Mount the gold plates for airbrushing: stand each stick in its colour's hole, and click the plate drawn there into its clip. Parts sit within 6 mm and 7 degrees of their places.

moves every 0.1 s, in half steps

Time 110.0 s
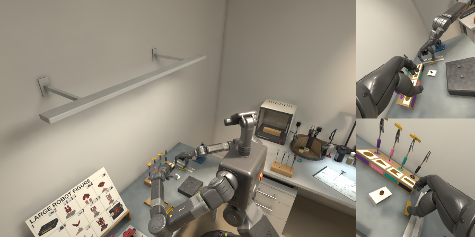C529 R505787581469595496412473540055t515512624i524582625m506582625r490540566l479539560e618743592 L485762527516591538490539409040t515481625i524426626m506426626r490460566l478461560e482734411

R511500483496472473500
R512500484496472473500
R511500483496474475500
R511500483495476477500
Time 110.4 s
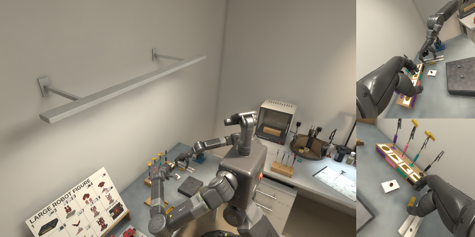C529 R508788578488599489403491523055t515512624i524582625m506582625r490540566l479539560e614735597 L485762527516591538490539409040t515481625i524426626m506426626r490460566l478461560e482734411

R508500485495478481500
R505498491496484485500
R505498493497490490500
hold
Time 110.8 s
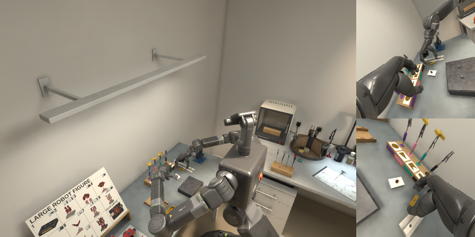C529 R509788576499599486401500513055t515512624i524582625m506582625r490540566l479539560e610732599 L485762527516591538490539409040t515481625i524426626m506426626r490460566l478461560e482734411

R503498496500498498500
hold
hold
R502480500i500499500m500499500
R505458505
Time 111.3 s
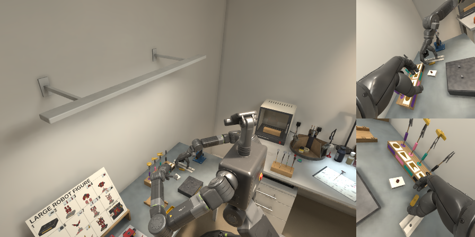C529 R509787576499599486401501513055t515512624i524582625m506582625r490540566l479539560e610732599 L485762527516591538490539409040t515481625i524426626m506426626r490460566l478461560e482734411

R509432509498500500500
R514418514492500501500e517456519
R521406521482500501500
R530406529473500502500 L504500503t500496500i500503500m500504500
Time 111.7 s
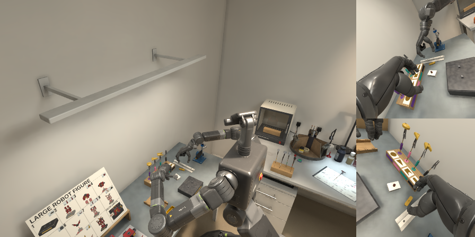C529 R512772579499598481401501513055t515512624i524581625m506582625r490540566l479539560e613724603 L485762527516591538490539409040t515481625i524426626m506426626r490460566l478461560e482734411

R536408531465498505500t500501500 L510504516498502502500t500493500i500505500m500506500
R538412534461498504500 L517508533497506504500i500505500m500506500
R538416534459500504500 L528512557495508505500t500498500i500501500m500501500
R536418531459500504500 L535516576495510507500t500495499i500503500m500503499r500500498l501500499
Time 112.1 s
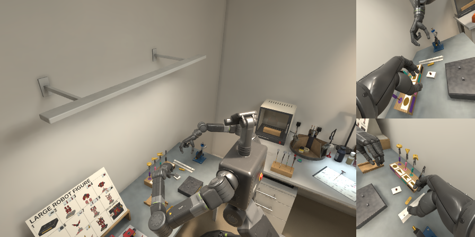C529 R518754584496590457401501512054t515512624i524581625m506582625r490540566l479539560e622717604 L488764533516592535487538408029t515475625i523431626m506432626r490460566l478461560e481736418

R536418531459500504500 L543520591493512509500t500498500m500502500r499500500l501500500
R536418531459498504500 L544522597493514509500t500496499m500503499r500500499
R536418530459498504500 L546524598493514509500t499500500m500501500r500500501l500500501e503504616
R536420528459500504500 L546524598492512511500t500501500m500499500
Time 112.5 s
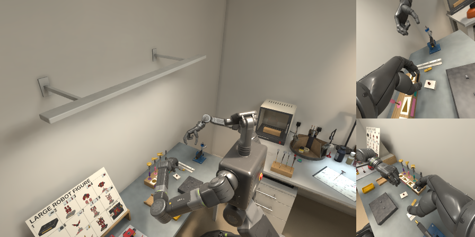C529 R525738590493575434401501511054t515512624i524581625m506582625r490540566l479539560e628714604 L497769552514595529476531408023t515471624i523433626m506434625r490460566l479461559e481738439

R535424525463500505500 L547526596492512511500m500499500
R531432523467500505500 L545528591492512511500t500501500
R522450515475500502500 L535532578491510509500
R515466508482500501500 L527536563489506506500
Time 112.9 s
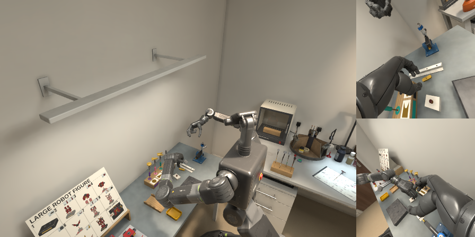C529 R531725595491558419401500511054t515512624i524581625m506582625r490540566l479539560e631713604 L505775570509597522467524409025t515473624i523433626m506433625r490460566l479461560e486738461

R508480503 L519542547489502506500
L515544539489500506500
L510538530489500506500
L507530521491500505500
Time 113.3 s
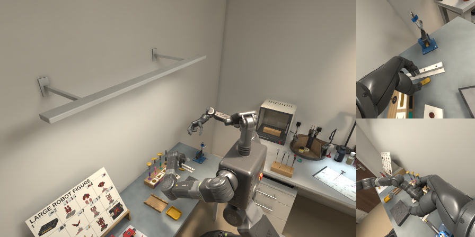C529 R532722595491555417401501511054t515512624i524581625m506582625r490540566l479539560e631713604 L508784579506599513465514407025t515473624i523433626m506433625r490460566l479461560e492737473

L504516511
L501506504
L502500498500500500500
L500498498
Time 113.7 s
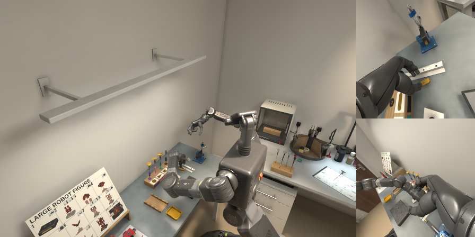C529 R532722595491555417401501511054t515512624i524581625m506582625r490540566l479539560e631713604 L508786581505599511465512407025t515473624i523433626m506433625r490460566l479461560e494737476

R501496496498500500500
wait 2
R500498498
hold
L499498496
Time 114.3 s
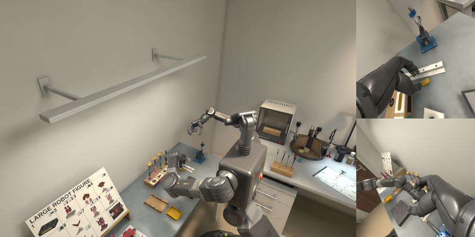C529 R532722595491554416401501511054t515512624i524581625m506582625r490540566l479539560e631713604 L508786581504599511465512407025t515473624i523433626m506433625r490460566l479461560e494737476

hold
hold
L501496496
hold
hold
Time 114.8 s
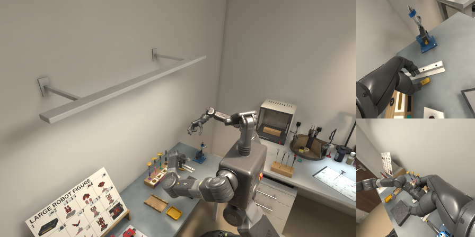C529 R532722595491554416401501511054t515512624i524581625m506582625r490540566l479539560e631713604 L508786580504599511465512407025t515473624i523433626m506433625r490460566l479461560e493737476

L501514496500502500500
L501530496500504500500
L501536494500504500500
L501530496
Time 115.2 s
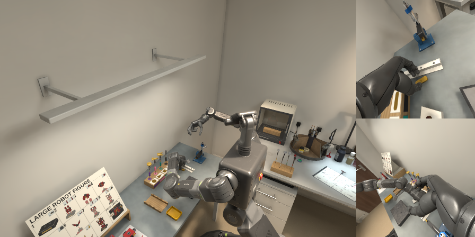C529 R532722595491554416401501511054t515512624i524581625m506582625r490540566l479539560e631713604 L508791580505599511463512408025t515473624i523433626m506433625r490460566l479461560e495739476

L501526496502502500500
L501522496
L499512494
L497504492
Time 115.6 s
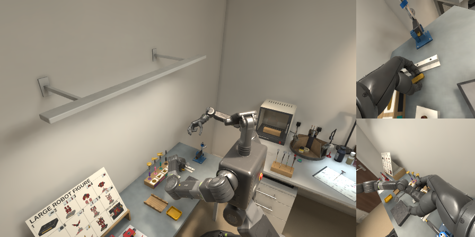C529 R532722595491554416401501511054t515512624i524581625m506582625r490540566l479539560e631713604 L508796580505599511462512408025t515473624i523433626m506433625r490460566l479461560e497741476

L496500489
L496498487
L496498487t500501501
L497498490
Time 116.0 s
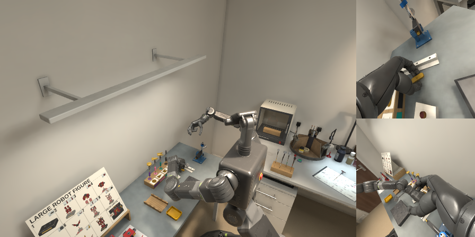C529 R532722595491554416401501511054t515512624i524581625m506582625r490540566l479539560e631713604 L507796578505599511462512408023t515472624i523433626m506433625r490460566l479461560e496741474

L501500496
L504500503498500500500t500502500e501492510
L503502505493500503500t500503500
L503504505487500506500
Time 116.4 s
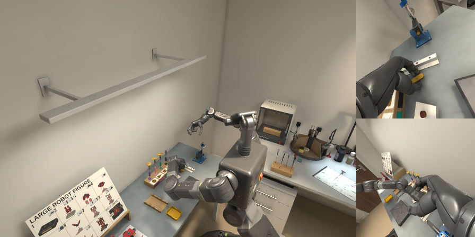C529 R532722595491554416401501511054t515512624i524581625m506582625r490540566l479539560e630713604 L507796578505599510462511408024t515473624i523433626m506433625r490460566l479461560e495740475

L502504502485500506500
L502502500487500506500e504476527
L500502498492500503500
L500502498496500501500t500500501e498482512
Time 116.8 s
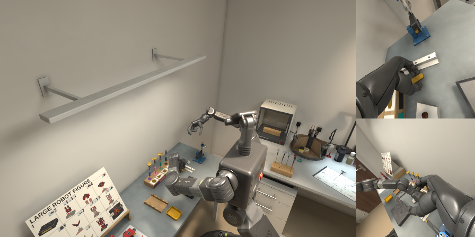C529 R532722595491554416401501511054t515512624i524581625m506582625r490540566l479539560e630713604 L507796578500600501462501407025t515474624i523433626m506433625r490460566l479461560e496736480

hold
hold
hold
hold
L500500498t500493499i500505500m500505500
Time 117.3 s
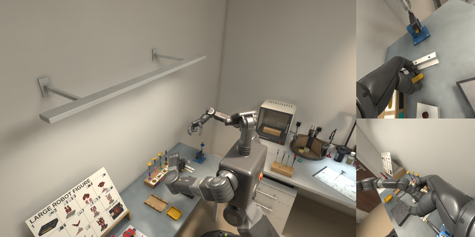C529 R532722595491554416401501511054t515512624i524581625m506582625r490540566l479539560e630713604 L507796578500600500462500407024t515473625i523434626m506434625r490460566l479461560e496734480

L500498498e497492504
Li500506500m500505500
L502498498t500499500i500501500m499500500
Lt500496499i500503499m500502499r500500499l500500499
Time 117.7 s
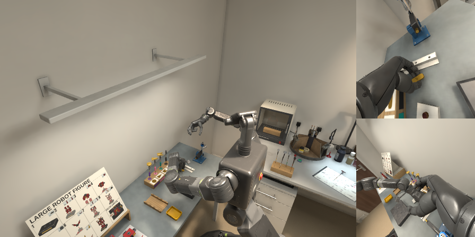C529 R532722595491554416401501511054t515512624i524581625m506582625r490540566l479539560e630713604 L507796578500600500462500407015t515468624i524438626m506438625r490460566l479461560e495733481

Lt501492497i499504498m500503498r500500497l500500497
Ll501500497
Lm500504499r500500497
Li500504499r500500497l501499497
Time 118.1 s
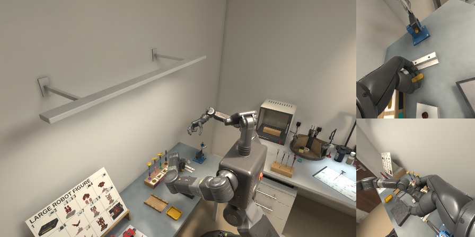C529 R532722595491554416401501511054t515512624i524581625m506582625r490540566l479539560e631713604 L508796578500600500462500407012t515466623i523439625m506439625r490460563l479461557e495734480

L500492498r500500497
L500484498t500493499r500500497l500500498
L498474498r500500497l500500498
L499470496
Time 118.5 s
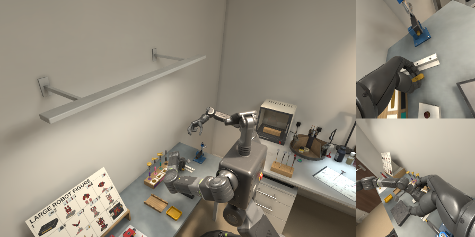C529 R532722595491554416401501511054t515512624i524581625m506582625r490540566l479539560e631713604 L507793578500600500462500408012t515466624i524439625m506439625r491460559l479460554e494733480

L499468494t501493498r500499498l500499498
L499466492
L499472494
L501482496r499499499l500499499
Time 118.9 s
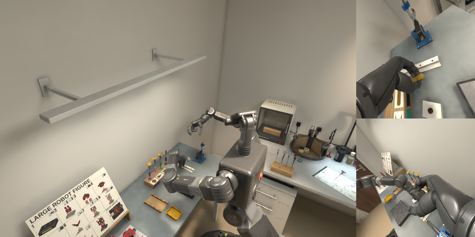C529 R532722595491554416401501511054t515512624i524581625m506582625r490540566l479539560e631713604 L507788578500600500462500407012t515466624i524439625m506439625r491459558l479459552e492730479

L501492496
hold
Lr500499499l500500499
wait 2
L501482496
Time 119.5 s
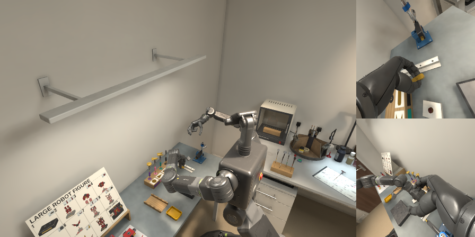C529 R532722595491554416401501511054t515512624i524581625m506582625r490540566l479539560e631713604 L507787577500600500462500407012t515466624i524439625m506439625r490458556l478458551e491730479

L501464494504500501500
L499448490512498498500
L498446484519496495500
L497448477527494494500e466504442
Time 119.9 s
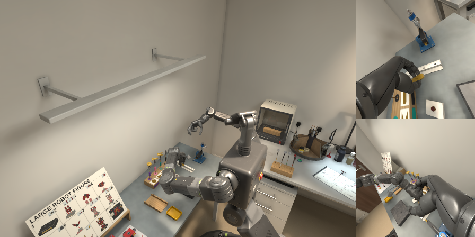C529 R532722595491554416401501511054t515512624i524581625m506582625r490540566l479539560e631713604 L507779576502600507463507407012t515466624i524439625m506439625r490458556l478458551e487729474

L498450473533494493500
L498452471538494491500
L498452471538494489500
L498452471538494491500
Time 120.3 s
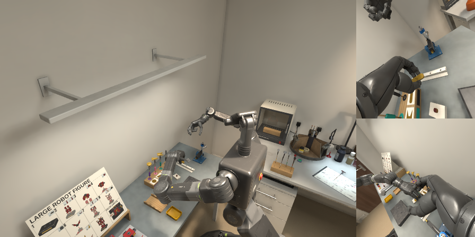C529 R532722595491554416401501511054t515512624i524581625m506582625r490540566l479539560e631713604 L507770572506595531468531410012t515466624i524439625m506439625r490458556l478458551e482732459

L500452472538494491500
L500452472538496491500
L498454471538496491500
L498454471538494491500
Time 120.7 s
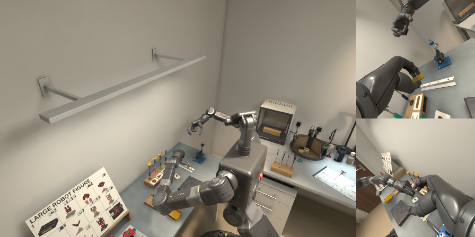C529 R532722595491554416401501511054t515512624i524581625m506582625r490540566l479539560e631713604 L506760568510583554474555421012t515466624i524439625m506439625r490458556l478458551e482738446

L500456472538494489500
L500454474538494491500
R499498496 L498454473540494492500
R491500491494500501500 L500454474540494492500
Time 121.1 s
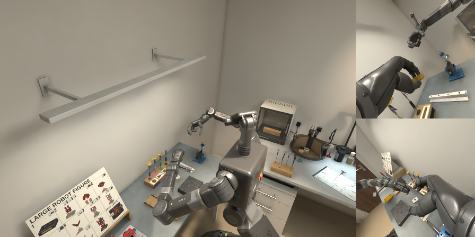C529 R532722595491554416401501511054t515512624i524581625m506582625r490540566l479539560e630713604 L506750564512566574481575437012t515466624i524439625m506439625r490458556l478458551e483742436

R481502481488498502500 L498456473538494491500
R466504471477498503500e474518500 L500456474538494491500
R455506463471500504500 L498456473538494491500
R448508458465500503500 L500456474538494489500
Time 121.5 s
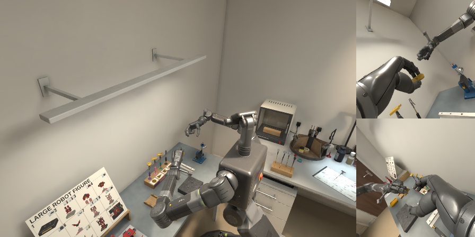C529 R526723590491542410401500510054t515512624i524581625m506582625r490540566l479539560e626717604 L506741559512544589488590457012t515466624i524439625m506439625r490458556l478458551e481739431

R446510456463500505500 L499456476538494491500
R442510453461500504500 L501456476540494492500
R442510451461500504500 L501456476538494491500
R447510450465500503500e453560477 L501458478536496491500t502493498i499503499r500499499
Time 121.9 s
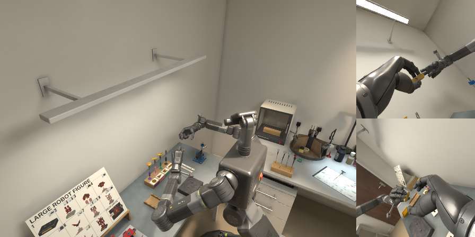C529 R515724582491517402400500510054t515512624i524581625m506582625r490540566l479539560e617726602 L505732555509519598495598481012t515466624i524439625m506439625r490458556l478458551e483742429

R455508447469500504500e458564470 L501464480531496492500
R468504445479500503500e472556472 L500472486523496495500
R480500445488500502500 L501482490514496498500
R489500450 L501488492508498499500
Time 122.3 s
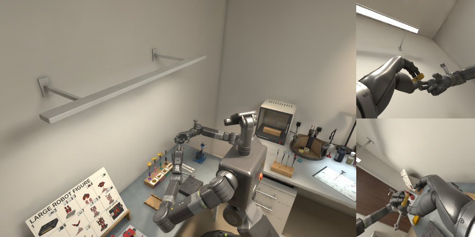C529 R508725571491501400400500509054t515512624i524581625m506582625r490540566l479539560e611737597 L505726553507503600499600497012t516466624i523439625m506439625r490457556l478458551e485745429

R496498461 L501492494506500499500
R499498476
R500498486
R501498494
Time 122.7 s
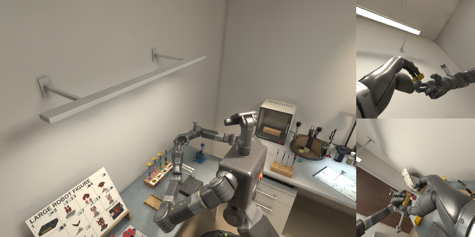C529 R507725566491500400400500509054t515512624i524581625m506582625r490540566l479539560e611738596 L505725552507500600500600500012t516466624i523439625m506439625r490457556l478458551e485745429

hold
hold
R500496486t500498500i500502500m500501500
R500496472500502498500
R501494464499504496500 Lt500493498
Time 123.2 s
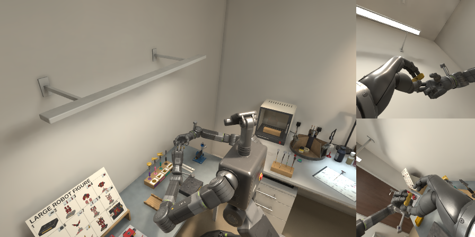C529 R507725564490500400400500510056t515511624i524582625m506582625r490540566l479539560e611738596 L505725552507500600500600500012t516466624i523439625m506439625r490457556l478458551e485745429

R501494466
R500496470
R499498476
R499498478
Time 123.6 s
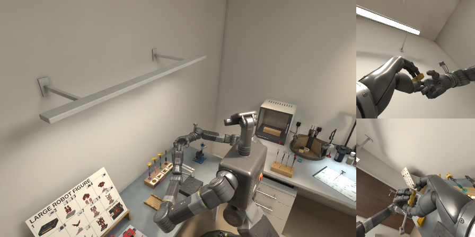C529 R506725558489500401401502511057t515511624i524583625m506582625r490540566l479539560e612739596 L505725552507500600500600500012t516466624i523439625m506439625r490457556l478458551e485745429

R499496480
R498498486
R499498492
hold
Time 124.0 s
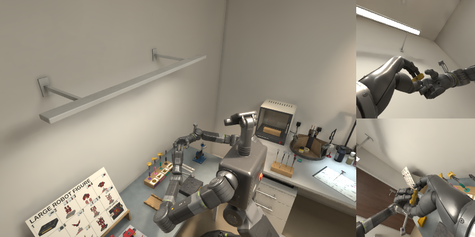C529 R506725556489500401401502511057t515511624i524583625m506582625r490540566l479539560e612739595 L505725552507500600500600500012t516466624i523439625m506439625r490457556l478458551e485745429

hold
hold
Rt500506500i500494500m500494500
Rt500512500i500489500m500489500
R500500498t500504500i500498500m500499500l500500499
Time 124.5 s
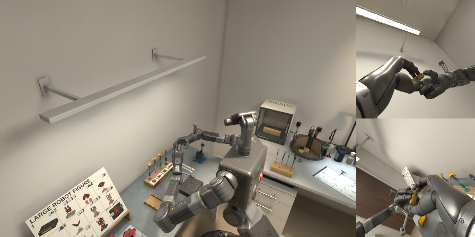C529 R506725556489500401401502511044t515518624i524576625m506577626r490540566l479539560e612739595 L505725552507500600500600500012t516466624i523439625m506439625r490457556l478458551e485745429

Rt500504499i499500500m500499499r500500497l500500497
Rm500499499 Lt499493498m499504498
Rt500506499i500496499m500495499r500500497l501500497
Ri500496500r500500497l501501498
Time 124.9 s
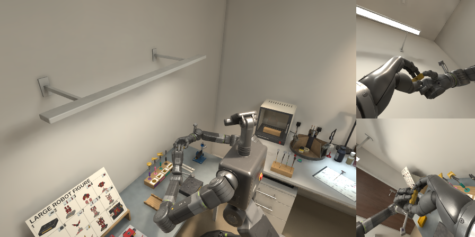C529 R506725555489500401401502511044t515519624i523577625m506578625r490540563l479539557e612739595 L505725552507500600500600500012t516466624i523439625m506440625r490457556l478458551e485745429

Rl501501498
Rt500505500r500500497l500500498
Rl500500498
Rr499501498
Rl500501499
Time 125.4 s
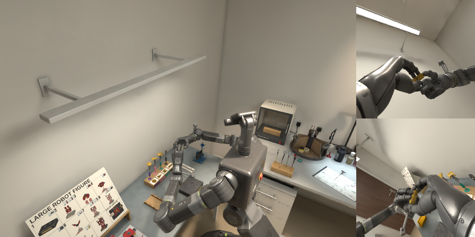C529 R506725555489500401401502511043t515519624i523576625m506578625r490541559l479541553e612739595 L505725552507500600500600500012t516466624i523439625m506440624r490457556l478458551e485745429

hold
Rr500501499l500501499 Lt499495499i500502500m500502499
Lt500498500i500501500m500501500
Lt500501500i500499500m500499500
Lm500499500
Lt500502500i500498500m500498500
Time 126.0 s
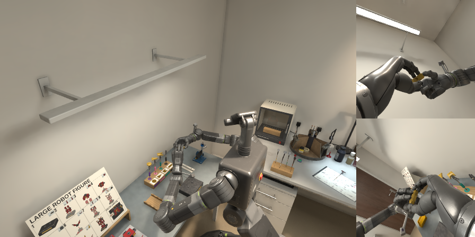C529 R506725556489500401401502511043t515519624i523576625m506578625r490542558l478541553e612739595 L505725552507500600500600500015t516468624i523438625m506438625r490457556l478458551e485745429

Lt500502500i500497500m500497500
Lt500506500i500494500m500494500r500501501l500501501
Lr500501502
Lr500501505l500501504
